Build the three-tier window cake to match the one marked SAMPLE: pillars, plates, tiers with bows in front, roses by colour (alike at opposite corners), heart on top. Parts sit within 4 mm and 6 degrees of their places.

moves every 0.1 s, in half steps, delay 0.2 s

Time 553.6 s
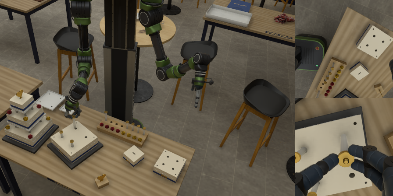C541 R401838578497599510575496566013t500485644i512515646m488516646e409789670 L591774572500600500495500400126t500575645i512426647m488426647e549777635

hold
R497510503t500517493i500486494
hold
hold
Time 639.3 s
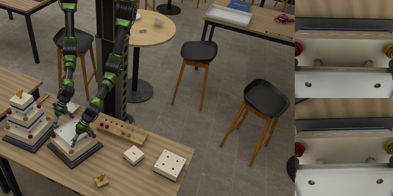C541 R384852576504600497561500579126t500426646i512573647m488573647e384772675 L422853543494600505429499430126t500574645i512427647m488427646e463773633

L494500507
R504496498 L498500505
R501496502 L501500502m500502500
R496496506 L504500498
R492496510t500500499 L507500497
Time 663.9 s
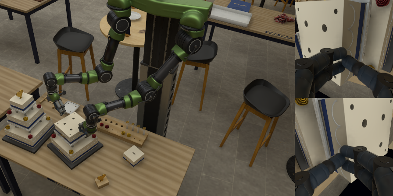C541 R384830578546575453555434449000t500494644i512503646m488503646e446785632 L424829542451576544553565446000t500506644i512496646m488496646e517766569

hold
R504498500 L504498500
Ri500499499m500499499 L506498499
hold
R504496500 Lm500503500
Ri500498500 Lt500498500
Lm500503499
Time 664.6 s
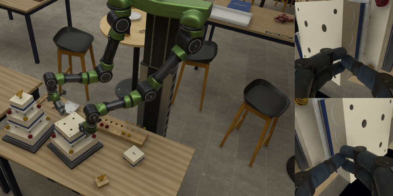C541 R384830578546575452555434449000t500494645i512503646m488503646e447785632 L424829542451576544553565446000t500505645i512495646m488496646e518766569

Rm500499500
Rt500502500
Ri500499499 Lm500502499
Lt500498499
hold
hold
Ri500498499
hold
hold
hold
Rt500502499
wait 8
Rt500502499
hold
hold
hold
Rt500503500
hold
hold
Rt500502500i500499500
Rm500499500
hold
Rt500501500m500499500
Ri500499499
Rm500499499
hold
hold
hold
hold
hold
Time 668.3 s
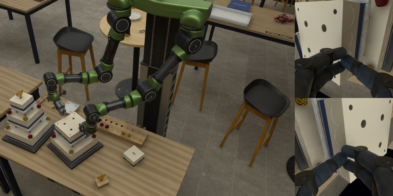C541 R384830578546575452555434449000t500496646i512505647m488505647e447785632 L424829542451576544553565446000t500505645i512495646m488496646e518766569

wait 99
R513498510500496504500 L515500504497502499500
R525496522501494508500t500495500i500504500m500504500 L531500506495504498500t500503500i500496500m500497500
R548494540502488514500t500485500i500514500m500514500 L561500508492506497500t500513501i500488501m500488501
R568492555505482522500t500479500i500518500m500521500 L586500510487506495500t500518500i500483500m500482500
R589494567508474527500t500482500i500518500m500518500 L613502513483508492500t500516500i500485500m500484500
R604500570511468530500 L632502515481510491500t500509500i500491500
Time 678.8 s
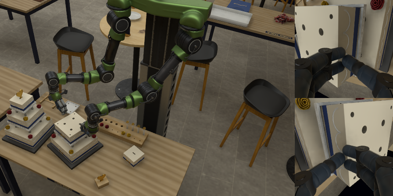C541 R388830581544578455560437450008t500487646i512512647m488512647e454787636 L429829542453578543553563443006t500512645i512489646m488490647e524772572

R610514560514466531500 L643504517480512489500
R611528542516464530500 L648504517479514487500
R607542520517462528500t500499499 L648506517479514487500
R603552504518462525500 L648506517479514487500
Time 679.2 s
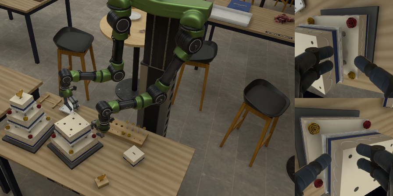C541 R404831591537587467577452458036t500473646i512526647m488526647e474789645 L450830544459584536552554434030t500524645i512477646m488477647e540782580

R601560494520462524500 L648506517479514487500
R601564490519460522500 L651504518480514485500
R601568490517458523500 L651504518480514485500
R601570494512458523500 L649504519480514485500
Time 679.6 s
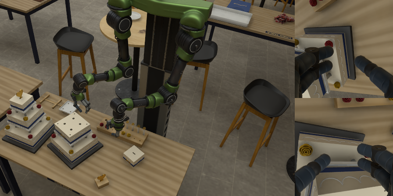C541 R420839592529594483590467471037t500472645i512527647m488527647e484787656 L473831546467590529550542424030t500524645i512477646m488477647e557787589

R601570505506456524500 L649506519480516485500
R599570515500454524500 L648506517480516485500
R596570527495454522500 L648506517482516484500
R590572534492454521500 L648504517482514484500
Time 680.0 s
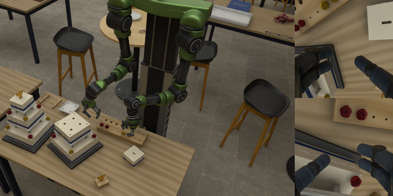C541 R435850592519598496598481492038t500472645i512527647m488527647e484784670 L497832549477595521547530417030t500524645i512477646m488477647e574789600

R580572537490458522500 L649504519482514484500
R568570533489464520500 L647506520482516484500
R548562524491474515500 L646506518482516484500
R528550514 L643506517482516484500
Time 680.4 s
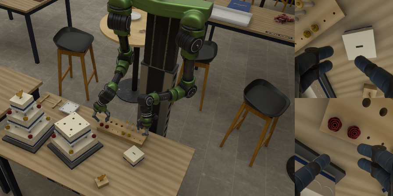C541 R449862597507600496598494516038t500472645i512527647m488527647e477780684 L520833551486598513542517411030t500524645i512477646m488477647e590786613

R511532506497494503500 L634506516484514483500
R503518503 L620504514486512484500
L593504511489510490500
L567502507492506493500
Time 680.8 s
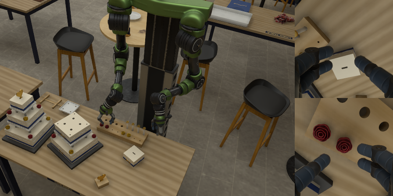C541 R453870599502600493597499525038t500472645i512527647m488527647e472779686 L543834553495600504535506406030t500524645i512477646m488477647e602779629

R500500500 L539502504496504495500
hold
hold
hold
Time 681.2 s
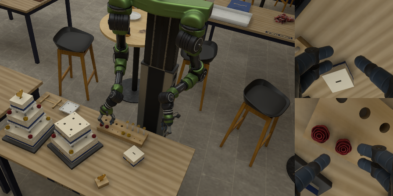C541 R453870599502600493597499525038t500472645i512527647m488527647e472779686 L553834554499600501531501405030t500524645i512477646m488477647e603775637

hold
hold
hold
hold
R497500499 L498502501
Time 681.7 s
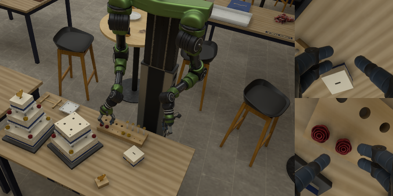C541 R453870599502600493597499525038t500472645i512527647m488527647e472779686 L554834554500600500531501405030t500524645i512477646m488477647e603775637

L497502499
hold
hold
hold
R499510503
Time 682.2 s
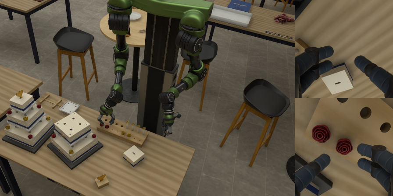C541 R453870599502600493597499525038t500472645i512527647m488527647e473779685 L554835554500600500531501405030t500524645i512477646m488477647e603775637

R499522503499500503500
R499534503
R499542503
R500540500500502500500
R500532500
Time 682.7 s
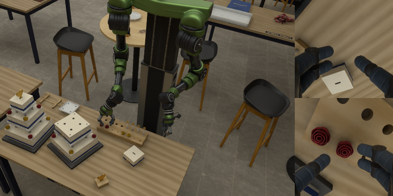C541 R453874599501600493597500525038t500472645i512527647m488527647e472780684 L554835554500600500531501405030t500524645i512477646m488477647e603775637

R500520500
hold
R500504500
hold
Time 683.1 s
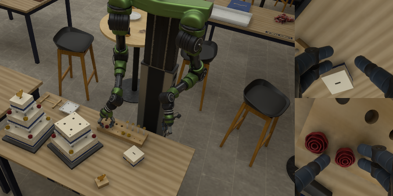C541 R453879599501600493597500524038t500472645i512527647m488527647e472781682 L554835554500600500531501405030t500524645i512477646m488477647e603775637

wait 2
Rt500508500i500492500m500491500
Rt500501500i500498500m500498500
Rt500505499i500496499m500496499
Rt500504500i500495500m500495500
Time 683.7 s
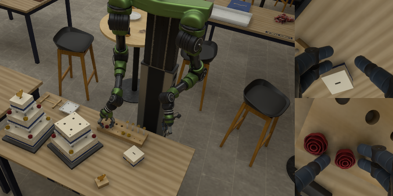C541 R453879599501600493597500524031t500476645i512524647m488523647e472781682 L554835554500600500531501405030t500524645i512477646m488477647e603775637

Rm500495500
Rt500503501
Rt500501500i500500499m500499500
Rt500504499i500498499m500497499
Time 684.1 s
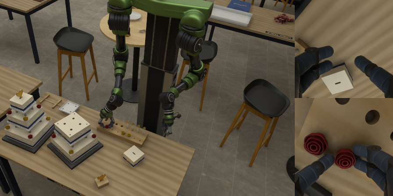C541 R453879599501600493597500524024t500479645i512519647m488520647e472781682 L554835554500600500531501405030t500524645i512477646m488477647e603775637

Rt500507497i500495498m500494498
Rt500507497
R500494500t500508498i500494499m500492498
R500480500t500507498
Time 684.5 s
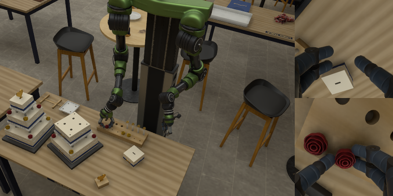C541 R453879599501600493597500524022t500480645i512519646m488519647e472781682 L554835554500600500531501405030t500524645i512477646m488477647e603775637

R500466500
R499452498i500494498
R495434494500502500500
R488414483500506500500
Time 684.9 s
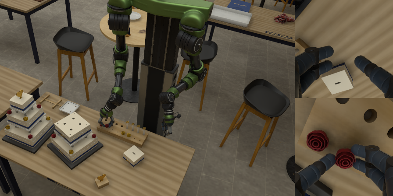C541 R453875599501600493597500524021t500480645i512518646m488519647e472780684 L554835554500600500531501405030t500524645i512477646m488477647e603775637

R477394469502510499500
R467380456502514499500
R458374444502518499500
R452372436502522499500
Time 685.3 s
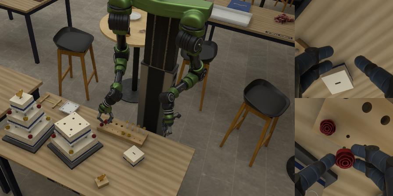C541 R450860595501600493598500520021t500480645i512518646m488519647e475780685 L554835554500600500531501405030t500524645i512477646m488477647e603775637

R448374429502524499500
R444378424502526499500
R440384420502526499500
R436390415502526499500
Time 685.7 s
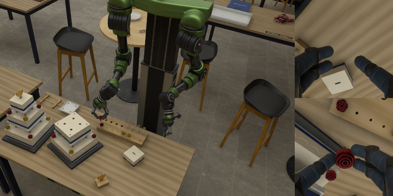C541 R442840585501600494600499507021t500480645i512518646m488519647e477784674 L554835554500600500531501405030t500524645i512477646m488477647e603775637

R431400408502526499500
R423414401502528499500
R417434393503528501500
R410454387501528502500
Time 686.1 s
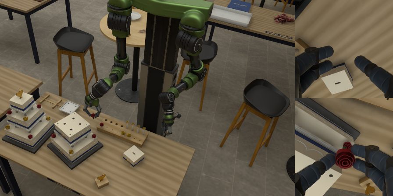C541 R431824571501600494600499493021t500480645i512518646m488519647e473789652 L554835554500600500531501405030t500524645i512477646m488477647e603775637

R408472383501526502500
R406488382499526503500
R411500389499524503500
R417506399497522503500
